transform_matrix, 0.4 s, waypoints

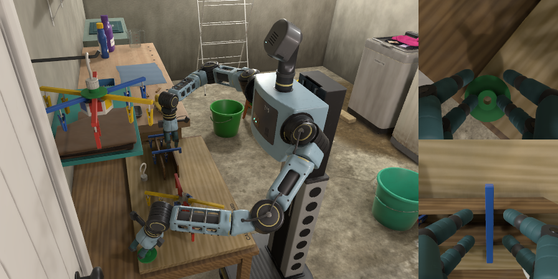R 424 -307 916, 0 1 -100, 0 100 1, 34, tips 19 -25 131, 19 25 131, -19 26 131, -19 -25 131. L 615 210 858, 26 -32 -91, -77 -63 0, 33, tips 19 25 131, 19 -24 131, -19 -20 133, -19 18 133. Base. Camera 612 944 1750, -24 -80 -54, -96 28 1
right matrix: -1.000 -0.003 -0.001 0.424 -0.003 1.000 0.006 -0.307 0.001 0.006 -1.000 0.916; gripper: 0.034; thumb: 0.019 -0.025 0.131; index: 0.019 0.025 0.131; middle: -0.019 0.026 0.131; ring: -0.019 -0.025 0.131
left matrix: 0.577 -0.773 0.263 0.615 -0.704 -0.634 -0.319 0.210 0.414 -0.001 -0.910 0.858; gripper: 0.033; thumb: 0.019 0.025 0.131; index: 0.019 -0.024 0.131; middle: -0.019 -0.020 0.133; ring: -0.019 0.018 0.133
base: 0.000 0.000 0.000

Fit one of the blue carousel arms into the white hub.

right matrix: -1.000 -0.006 -0.001 0.424 -0.006 1.000 0.003 -0.305 0.001 0.003 -1.000 0.916; gripper: 0.035; thumb: 0.019 -0.026 0.131; index: 0.019 0.026 0.131; ring: -0.019 -0.026 0.131
left matrix: 0.569 -0.776 0.270 0.615 -0.703 -0.630 -0.329 0.210 0.425 -0.002 -0.905 0.858; index: 0.019 -0.025 0.131; middle: -0.019 -0.012 0.131; ring: -0.019 0.009 0.130
